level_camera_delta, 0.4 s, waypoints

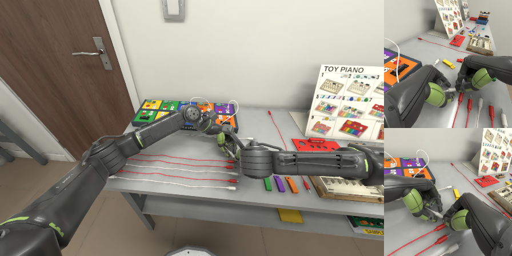R 171 451 331, -24 92 32, 78 -1 62, 0, tips 15 41 124, 17 50 125, 6 44 69, -10 41 61, -21 40 55. L 153 451 358, 34 76 -55, -83 -4 -56, 8, tips 15 -30 124, 15 -63 126, 6 -43 74, -10 -41 66, -21 -39 60. Base. Head 6 42. Camera 466, 0 67 74, 100 0 0

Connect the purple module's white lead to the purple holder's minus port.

R500502500500500500500t501505499i501495498m500500500r500500500l500500501 L499500502500500500492t500494500i501509500m500500499r500500499l500500500 B500500500
